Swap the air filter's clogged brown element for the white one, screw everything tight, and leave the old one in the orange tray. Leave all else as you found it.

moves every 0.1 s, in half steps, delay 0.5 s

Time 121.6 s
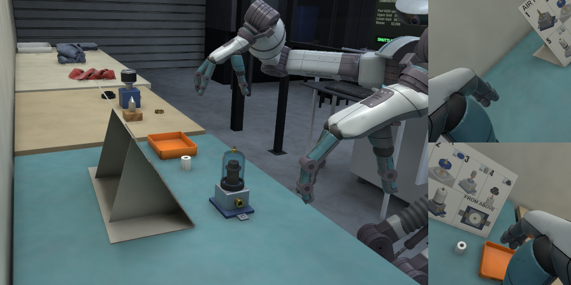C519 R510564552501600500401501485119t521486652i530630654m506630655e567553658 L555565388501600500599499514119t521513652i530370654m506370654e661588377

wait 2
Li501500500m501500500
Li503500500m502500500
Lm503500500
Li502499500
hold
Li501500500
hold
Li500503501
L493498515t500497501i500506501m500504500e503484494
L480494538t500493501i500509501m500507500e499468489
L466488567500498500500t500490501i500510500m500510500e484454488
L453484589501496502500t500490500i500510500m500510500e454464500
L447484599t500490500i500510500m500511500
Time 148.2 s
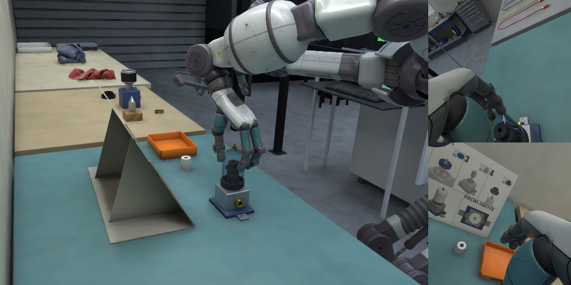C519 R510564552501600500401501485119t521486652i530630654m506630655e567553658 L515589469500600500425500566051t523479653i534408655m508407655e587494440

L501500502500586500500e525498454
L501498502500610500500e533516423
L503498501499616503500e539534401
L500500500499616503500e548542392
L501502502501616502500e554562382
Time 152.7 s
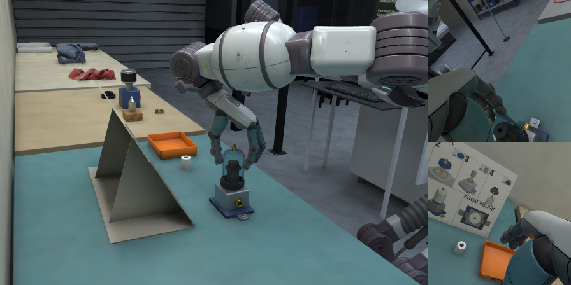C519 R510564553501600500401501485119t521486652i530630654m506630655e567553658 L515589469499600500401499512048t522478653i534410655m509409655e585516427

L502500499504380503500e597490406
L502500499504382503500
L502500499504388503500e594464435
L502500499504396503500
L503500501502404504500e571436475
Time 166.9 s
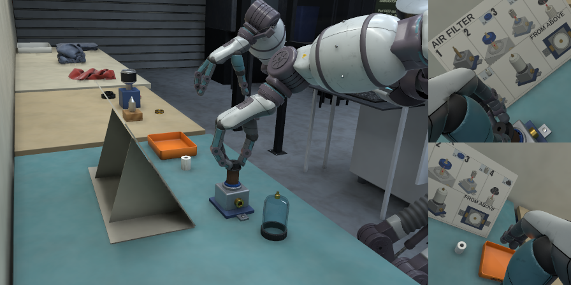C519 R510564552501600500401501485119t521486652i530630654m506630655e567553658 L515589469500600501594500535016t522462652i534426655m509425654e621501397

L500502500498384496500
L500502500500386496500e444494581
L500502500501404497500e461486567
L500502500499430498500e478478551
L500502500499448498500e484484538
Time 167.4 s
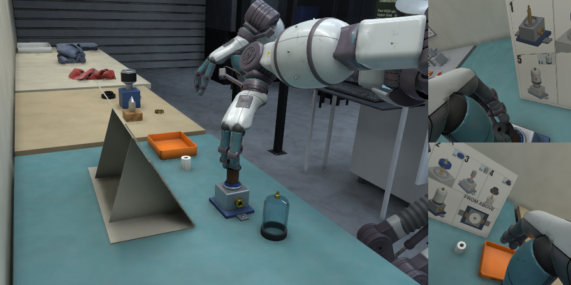C519 R510564553501600500401501485119t521486652i530630654m506630655e567553658 L515589469499600501523499597016t522462653i534426655m509426654e600508411

L500502500499454498500e490472540
L501504502502456499500e496432568
L500502500500466500500e503424572
L500500500500482500500
hold
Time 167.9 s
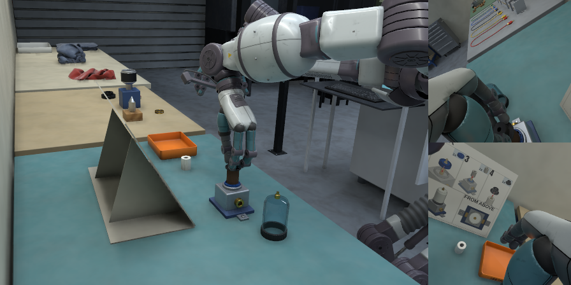C519 R510564553501600500401501485119t521486652i530630654m506630655e567553658 L515589469500600500446500584016t522463653i534427655m509426653e588506428

L499502498
hold
Lt501484496i498510496m499506497
Lt500495499i499503499m500502499
L500500500t500501500i500499500m501500500
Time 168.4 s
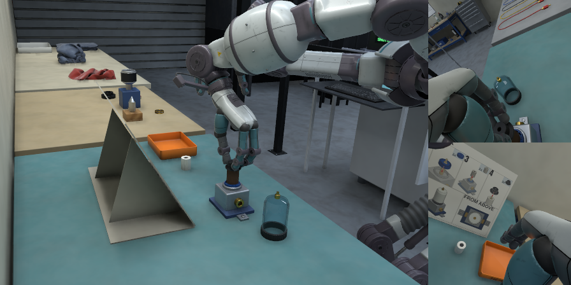C519 R510564553501600500401501485119t521486652i530630654m506630655e567553658 L515589469500600499425501566016t522462653i534427655m509426654e587494441

Lm500499500
Li500499500m500499500
Lt500500499i500499500m500499500
Lt500503500i500496500m500497500
Lt500507500i500491499m500492500
Lt499505501i500491500m500491501
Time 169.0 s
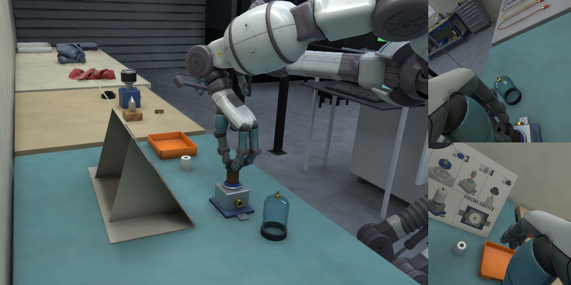C519 R510564552501600500401501485119t521486652i530630654m506630655e567553658 L515589469500600500425501566018t522464653i534426655m509425654e587494441

Lt499502500i500495500m500495501
L500500500500510500500t499498500
L500500500500548500500
L501500502500588500500e524500453
L501498502501610502500e533514423
L500500500501616502500e539534401
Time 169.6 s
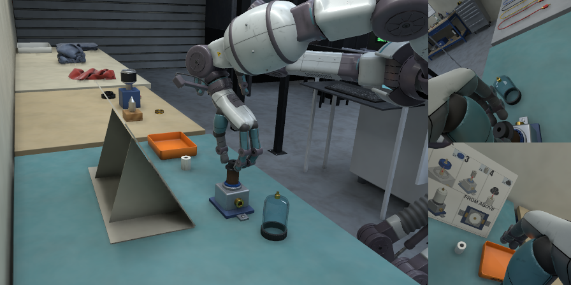C519 R510564552501600500401501485119t521486652i530630654m506630655e567553658 L515589469500600500425500566032t522470653i534417655m509417654e587494441

L500500500499616503500e546552388
L501502502499616503500e554564382
L501500502501616502500e566564379
L503500501501616502500e574570382
L504498498502616504500
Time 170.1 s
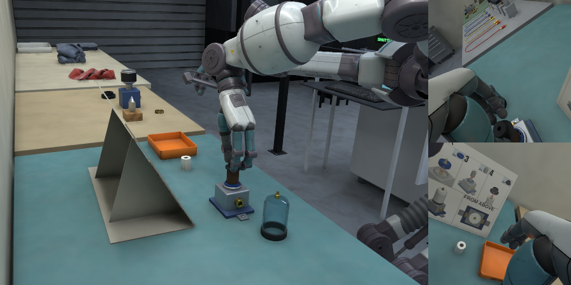C519 R510564553501600500401501485119t521486652i530630654m506630655e567553658 L515589469501600500465500594032t521468653i534416655m509416655e591495433

L504500498504614503500e590546403
L502498499503608501500
L502498499503600501500
L502500499504592503500e561536449
L501500497504582503500
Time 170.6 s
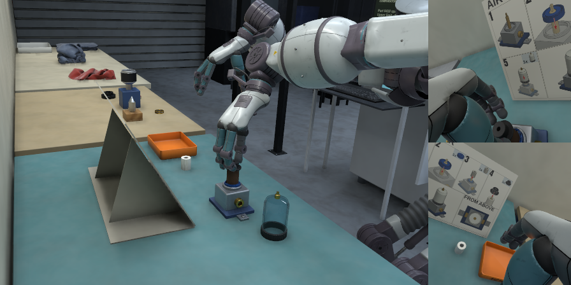C519 R510564553501600500401501485119t521486652i530630654m506630655e567553658 L515589470502600499560500580032t521468653i534416655m509416655e605508406

L501500497504576503500
L499498498503574501500
L499500498504572498500
L499500498504570498500
L499502498502572499500
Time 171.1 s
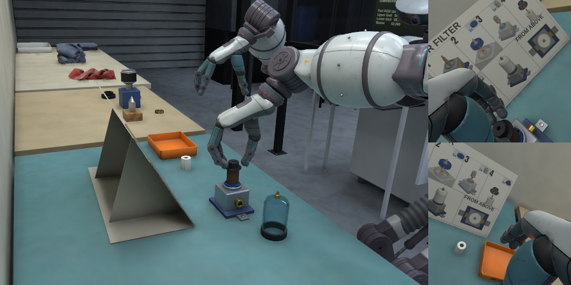C519 R510564553501600500401500485119t521486652i530630654m506630655e567553658 L516589470501600498600499503032t521468653i534416655m509416655e623518389

L499500498502574499500
L499500498502576499500
L499500498502580499500e455536522
L499502498502590499500
L498500501501598497500e425524550
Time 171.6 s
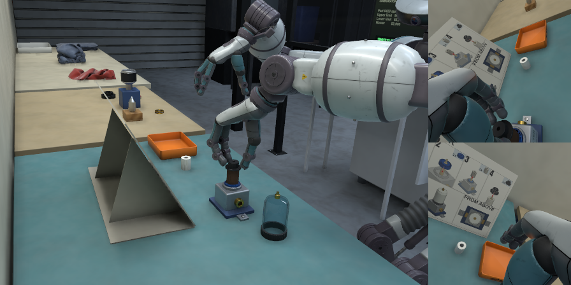C519 R510564553500600500401500485119t521486652i530630654m506630655e567553658 L516589469500600499582499443032t521468653i534416655m509416655e627526384

L498502501500606496500
L496500502499612498500e404506580
L498502501499616498500
L496498502496616497500e411498592
L498502501496616497500e415492594
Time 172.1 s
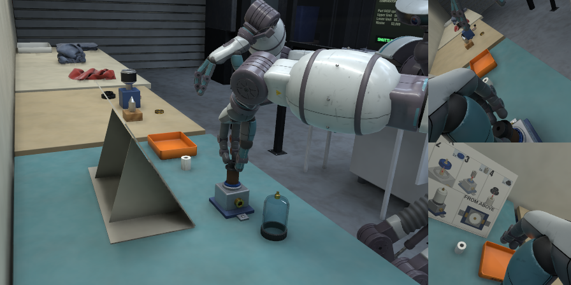C519 R510564552500600500401500485119t521486652i530630654m506630655e567553658 L516589469499600499536500407032t521468653i534416655m509416655e618535388

L496500502495616498500e431462590
L496496502495616498500e446418589
Re500502500 L499498503495616498500t500499500i500502500m500502500e462392585
L499496503496616500500t500495500i500506500m500505500e475392575
L499498503496608500500m500505500e489418554
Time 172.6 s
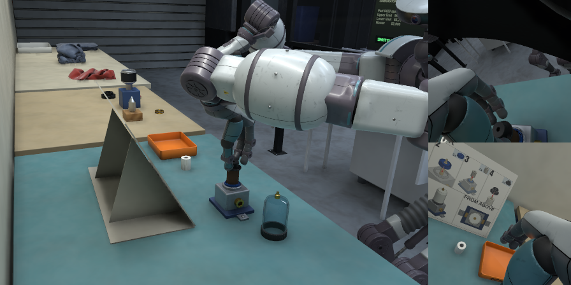C519 R510564552500600500401501485119t521486652i530630654m506630655e567553658 L516589468498600501438500421032t521468653i534416655m509416655e597539405

L500498500496572500500t500496500i500506500m500505500
L499500498t500496500i500506500m500500499e497478515
L498502496497506499500t500501500i500506500m500500499
L499502498498494501500i500506500
L500500500500456500500i499506500
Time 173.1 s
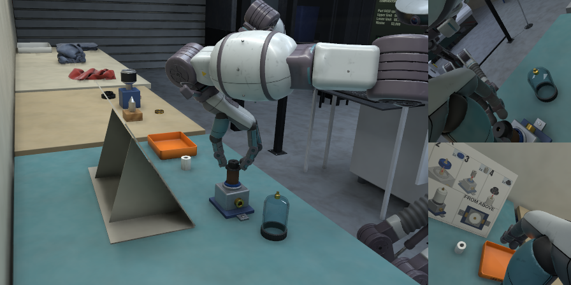C519 R510564553501600500401501485119t521486652i530630654m506630655e567553658 L515589469499600502400499509028t521467653i534418655m509418655e585521425

L502500499500414500500t501495499i499503499m500502499e505514484
L500502500502390499500t501488497i498505497m500505498
L500500500502386499500t502481495i498508496m499508497e529514450
L502500499503384501500t502481495i498510496m499509497e541508434
L502500499503384501500
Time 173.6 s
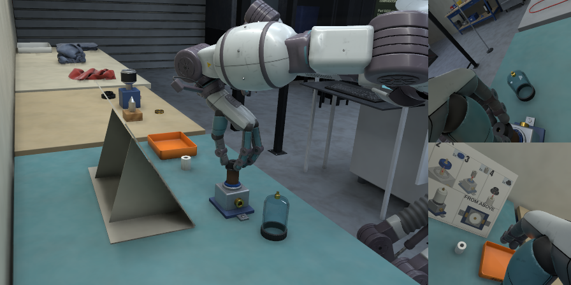C519 R510564552501600500401501485119t521486652i530630654m506630655e567553658 L515589469500600500408500540021t521465653i534427655m509419654e584515428

L501500502503384501500e569524405
L501500502503384501500e579542395
L501500502502384504500
L500500500502386504500e597498411
L500500500502388504500e595474428
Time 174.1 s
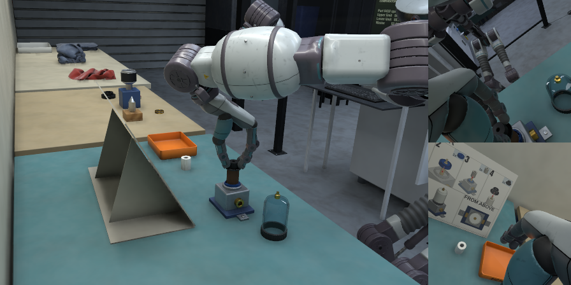C519 R510564552501600500401500485119t521486652i530630654m506630655e567553658 L515589468500600499411500455019t521462653i534427655m509418654e589518420

L500500500502392504500e588458445
L500500500502404504500e574448464
L500500500502416504500
L500502500502424504500e546428497
L500502500499432503500
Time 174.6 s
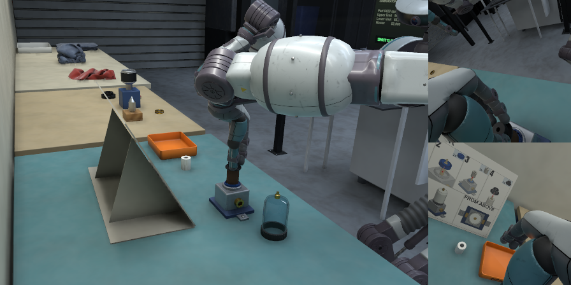C519 R510564552501600500401501485119t521486652i530630654m506630655e567553658 L516589469501600498489499401019t521462653i535427655m508418654e608522398

L500502500498440501500
L500502500498444501500e513432527
L500502500498446501500e507454521
L499502498498444501500e501474515
L499502498499442498500e495492507
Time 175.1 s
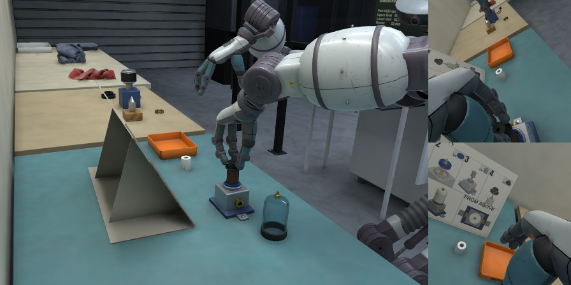C519 R510564553501600500401501485119t521486652i530630654m506630655e567553658 L516589469501600500564500423018t521462653i535427655m508418654e624509391

L499502498499440498500e488512500
L499502498500440500500e482526496
L499502498498430501500e469544497
L499502498499414498500e447560506
L499502498499398498500e425574518
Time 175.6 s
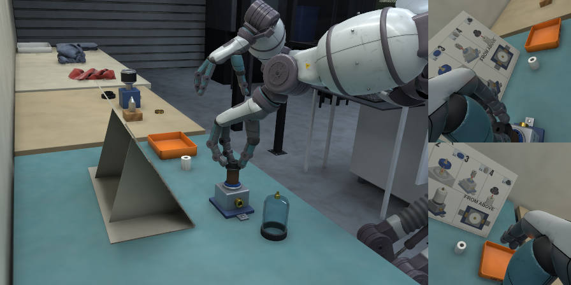C519 R510564553501600500401501485119t521486652i530630654m506630655e567553658 L516589470500600500593500463018t521461653i535427655m508418655e628495396

L499500498499390498500e410574536
L499502498499386498500
L499502498500384496500
L501502497500384496500e415484594
L501502497500384496500e425486591
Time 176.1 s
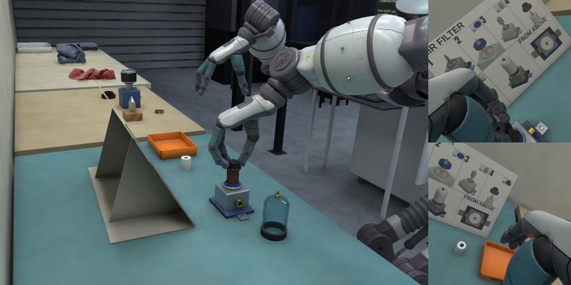C519 R510564553501600500401501485119t521486652i530630654m506630655e567553658 L516589470499600501598501521018t522461653i535427655m508418655e622503395

L501504497500386496500e434476593
L501504497500386496500e444474590
L504502498500398496500e459468579
L504502498500424496500
L502502499501446497500e481492536
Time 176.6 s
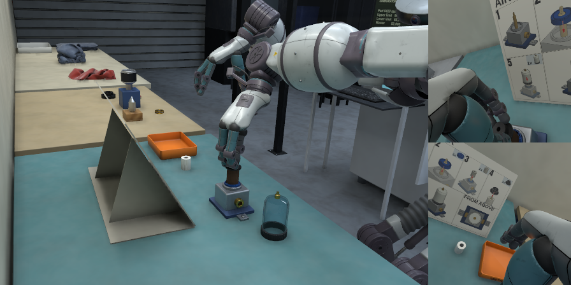C519 R510564553501600500401501485119t521486652i530630654m506630655e567553658 L515589469498600501538499593016t522461653i535427655m508423653e601512409

L504504498501456497500e487482534
L504504500502458499500e493448554
L503504501504462498500t501482494m500503499e501422572
L503504501502476499500e505436559
L503504501502490499500
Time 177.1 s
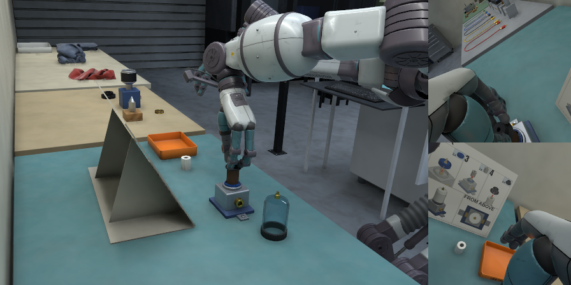C519 R509564553501600500401501485119t521486652i530630654m506630655e567553658 L515589469499600500456500590016t522462653i535427655m508423653e589506427

hold
hold
Lt500483495i498509497
Lt500491498i499504499m500501500
L503502501t501500500i500499500m500499500
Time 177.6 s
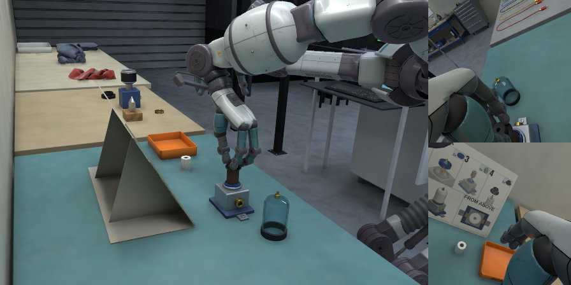C519 R510564553501600500401501485119t521486652i530630654m506630655e567553658 L515589469500600499425501567016t522462653i535428655m508423653e587494441

Lt500501500
Li500499500m500499500
Lt500500499i500499500m500499500
Lt500501500i500498500m500498500
Lt500504500i500493500m500494500
